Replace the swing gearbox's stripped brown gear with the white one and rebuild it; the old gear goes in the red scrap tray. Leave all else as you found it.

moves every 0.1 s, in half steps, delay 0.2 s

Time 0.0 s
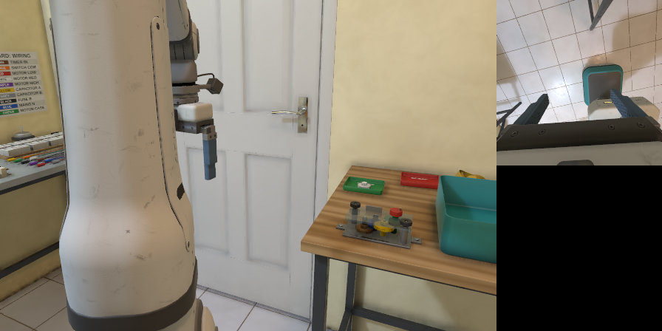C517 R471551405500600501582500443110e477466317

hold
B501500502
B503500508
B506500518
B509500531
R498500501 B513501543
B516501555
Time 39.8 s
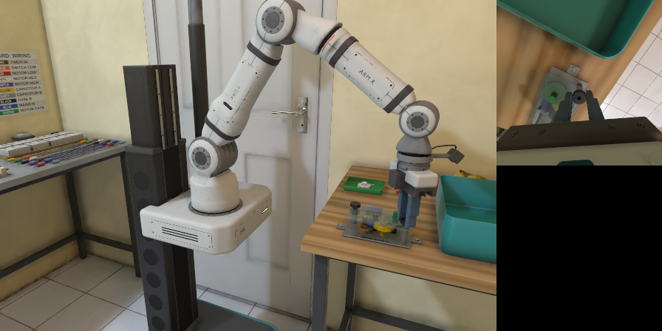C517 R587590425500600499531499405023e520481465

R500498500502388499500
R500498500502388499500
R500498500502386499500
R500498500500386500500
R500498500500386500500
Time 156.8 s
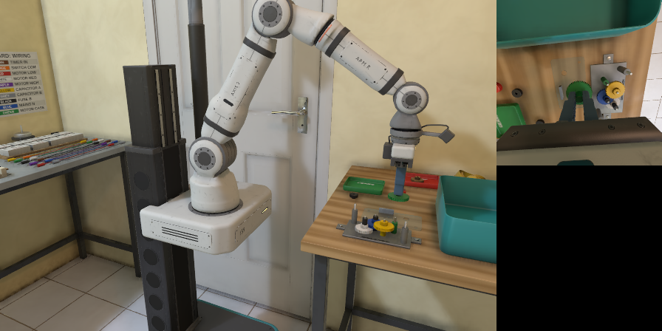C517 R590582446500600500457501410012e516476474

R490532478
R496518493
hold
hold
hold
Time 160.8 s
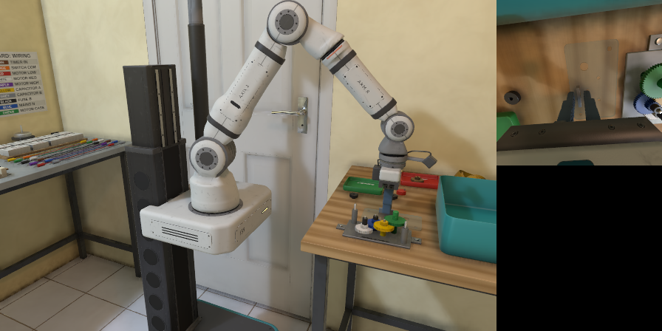C517 R592602465500600501456500410016e527481480

hold
hold
hold
R500500500500500500484
hold
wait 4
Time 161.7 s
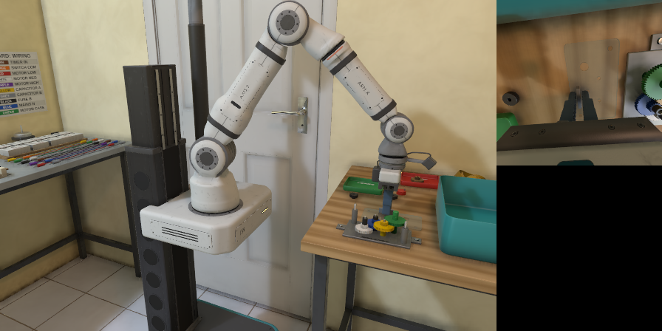C517 R592602465500600501456500410005e527481480

R500488500
R500468500
R500444500
R500424500
R497424495
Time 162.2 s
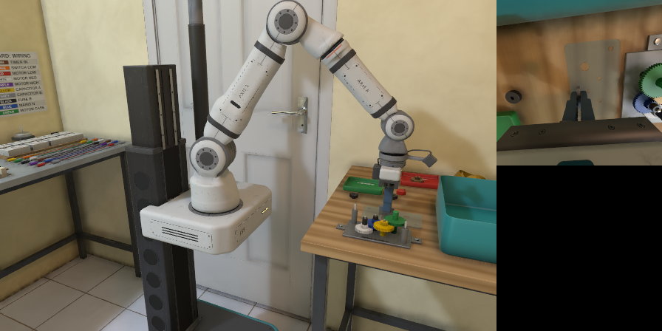C517 R592597465500600501456500410005e523479481

R485442483
R473466466
R455486446
R446496434
R443500432
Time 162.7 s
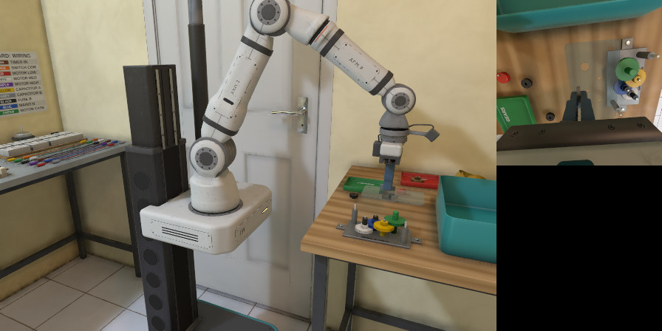C517 R588583460500600501456501410005e513474481

R454504444
R467512461
R482512480498498501500
R494506491
hold
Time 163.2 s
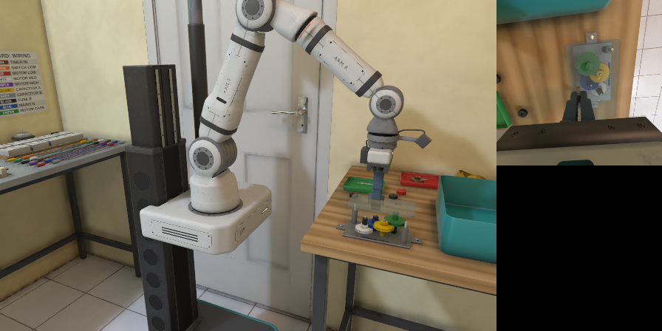C517 R576585446500600501456501410005e508473477

hold
hold
R501506502
R501514502
R501518502
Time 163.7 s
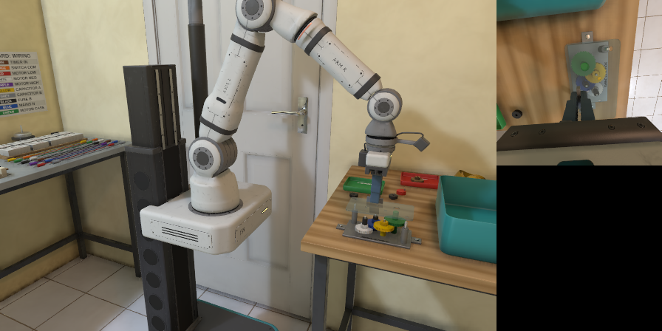C517 R576585446500600500456500410005e509473477

R500518500
R500518500
R500518500
R500512500
hold
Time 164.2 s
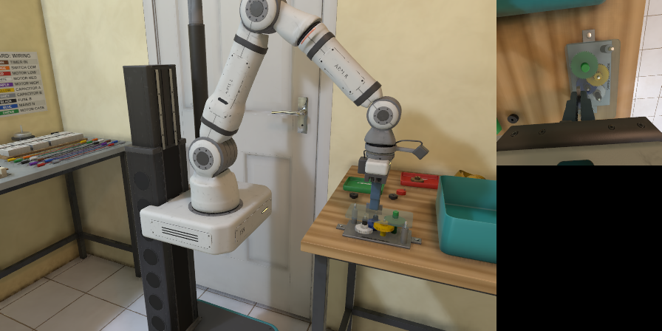C517 R576591446500600500456500410005e511474475

hold
R500500500499500498528
hold
hold
hold
hold
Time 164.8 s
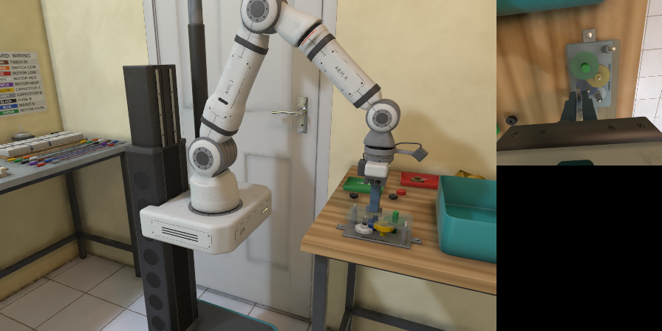C517 R576591446500600500456500410018e511474475

hold
R500496500
R501480502500494500500
R502466506500484500500
R502468524500464500500
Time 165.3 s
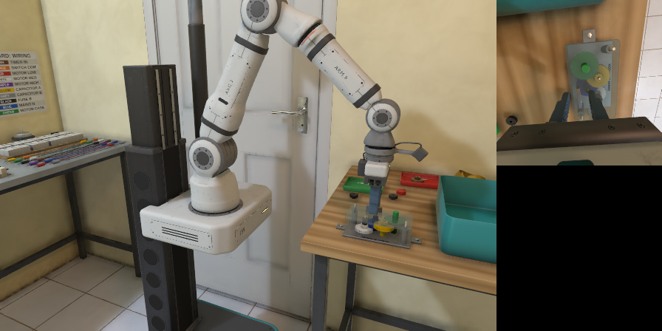C517 R576590446500600500458500409033e511474476

R502482549500446500500
R505494573500438500500
R505498590500436500500
R505500598502436499500
R505498600502438499500
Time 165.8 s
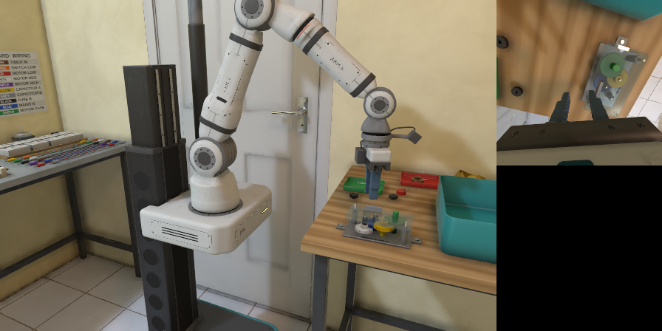C517 R577585461500600500503500400033e507471482

R505500600500438500500
R505504600500436500500
R504514596502436499500
R504526586502438499500
R503538559502438499500
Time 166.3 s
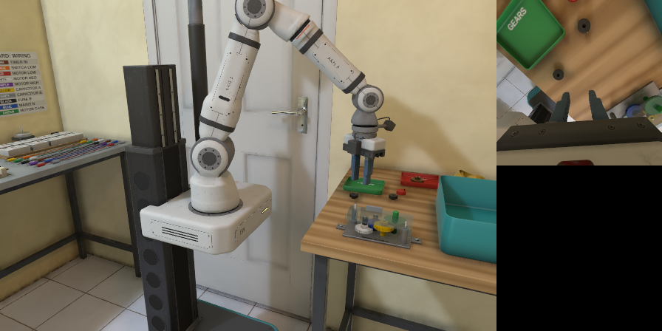C517 R579586487500600500558499419033e507471491

R502542531500442500500
R501526510500462500500
hold
hold
R500500500
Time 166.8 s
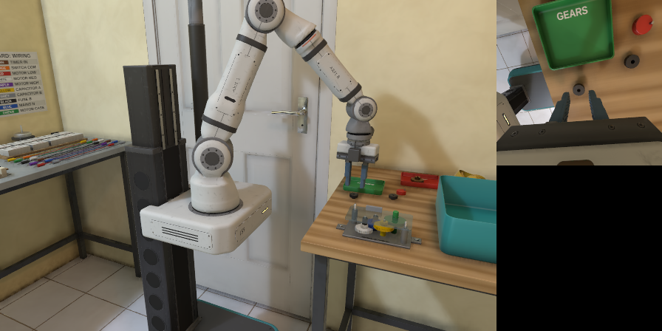C517 R579594495500600500586500448033e512473493

R500504500
R498518499
R498534499
R499540498502500501500
R500534500
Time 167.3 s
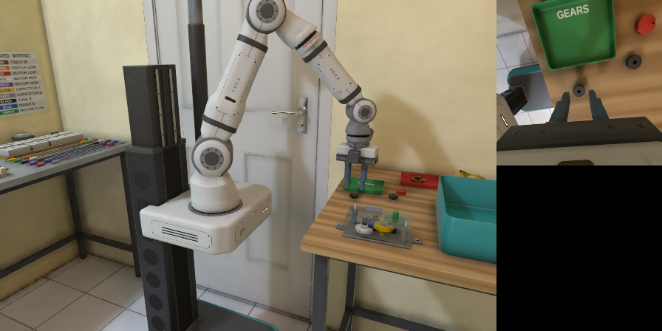C517 R579597495500600500585500448033e514474493

R500518500500500500500
R498506501
hold
hold
R502498499500500500467
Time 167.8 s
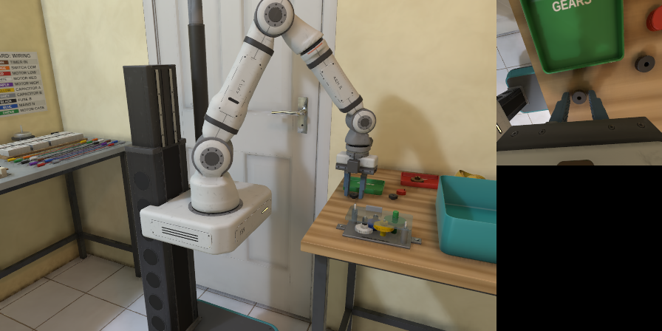C517 R579602495500600501585500448033e518475493

hold
R500500500
hold
R500496500500496500500
R499474498500474500500
